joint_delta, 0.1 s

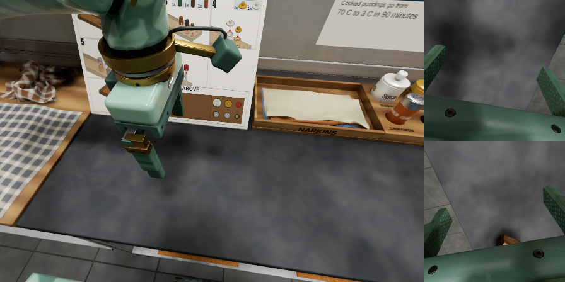R joints 102 86 -63 136 157 -134 13, 356 -351 128, -1 1 -100, 100 -1 -1, 110. L joints 117 33 -78 128 151 -122 49, 380 105 143, 0 0 -100, -100 0 0, 110. Torso joints 183. Base. Head 8 54. Camera 211 11 384, 58 9 -81, 15 -99 0

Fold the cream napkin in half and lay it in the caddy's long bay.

R499501500498498501496501 B500500500
